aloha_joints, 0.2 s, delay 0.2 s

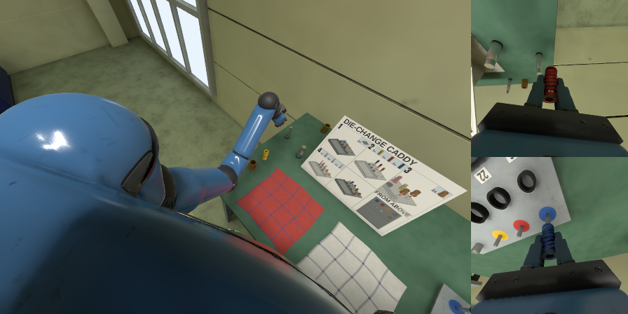R joints 57 22 96 8 -100 -23, 399 -650 96, 28 -18 -94, 53 85 -1, 25. L joints 0 27 96 7 -89 -26, 690 186 166, 56 -12 -82, 43 89 16, 24. Torso joints 668. Base. Camera 88 38 760, 45 30 -84, 55 -83 0
[-0.006, 0.475, 1.674, 0.114, -1.551, -0.456, 0.26, 0.994, 0.386, 1.673, 0.140, -1.740, -0.394, 0.26, 0.668, 0.000, 0.000, 0.000]

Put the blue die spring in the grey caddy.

[-0.006, 0.475, 1.675, 0.114, -1.552, -0.456, 0.00, 0.995, 0.371, 1.645, 0.148, -1.697, -0.398, 0.00, 0.668, 0.000, 0.000, 0.000]
